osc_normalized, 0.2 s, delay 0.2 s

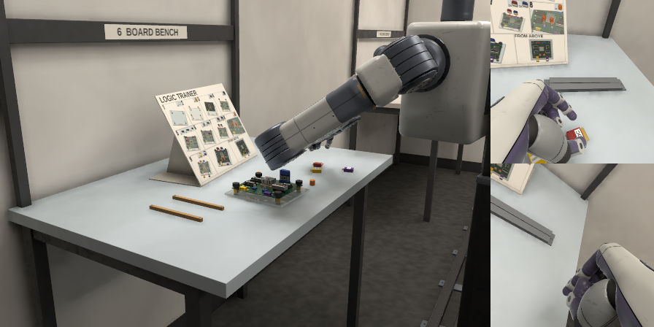R 471 -310 164, 0 0 -100, 100 0 0, 0, tips 21 44 80, 17 47 124, 6 44 74, -10 40 66, -23 39 60. L 476 -106 80, 21 -66 -73, -95 -30 0, 14, tips 15 -27 124, 15 -68 126, 7 -44 74, -10 -40 66, -22 -39 59. Base. Camera -324 1189 433, 64 -72 -27, -75 -66 0

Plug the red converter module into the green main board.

[0.000, 0.000, 0.000, 0.000, 0.000, 0.000, 1.00, 0.000, 0.000, 0.000, 0.000, 0.000, 0.000, 0.000, 0.000, 0.000, 0.000, 0.000, 0.000, 0.000, 0.000, 0.000, -0.001, -0.002, -0.041, -0.026, -0.008, 0.027, 0.70, 0.000, 0.000, 0.000, 0.000, 0.000, 0.000, 0.000, 0.000, 0.000, 0.000, 0.000, 0.000, 0.000, 0.000, 0.000, 0.000, 0.000, 0.000]
